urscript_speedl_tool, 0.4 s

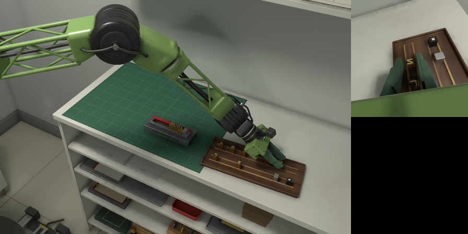R 370 900 806, 74 58 -34, -42 0 -91, 30. Base. Camera 924, 1 65 76, 100 -1 0

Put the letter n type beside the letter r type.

speedl(in_tool([-0.001, 0.000, 0.001, 0.00, 0.00, 0.00]), a=5)
rq_move(255)
set_base([0.000, 0.000, 0.000])
